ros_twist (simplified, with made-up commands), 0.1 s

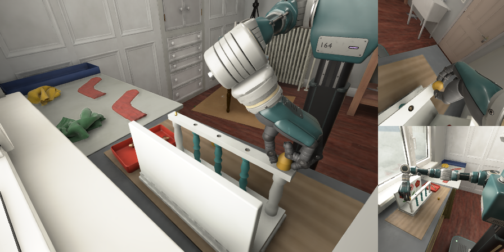R 625 63 208, -1 1 -100, -43 90 1, 23, tips 16 27 124, 23 66 125, 6 64 125, -10 41 66, -21 39 60. Base. Camera 952 134 484, -59 -59 -55, -68 73 -5

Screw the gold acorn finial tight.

twist: {linear: {x: 0.000, y: 0.006, z: -0.002}, angular: {x: 0.02, y: -0.03, z: 0.18}}
gripper: {position: 0.005}
thumb: {thumb_x: 0.003, thumb_y: 0.060, thumb_z: -0.018}
index: {index_x: -0.003, index_y: -0.035, index_z: -0.006}
middle: {middle_x: 0.000, middle_y: -0.028, middle_z: -0.005}
ring: {ring_x: 0.000, ring_y: 0.000, ring_z: -0.010}
little: {little_x: 0.000, little_y: 0.000, little_z: -0.010}
cmd_vel: {linear: {x: 0.000, y: 0.000}, angular: {z: 0.00}}
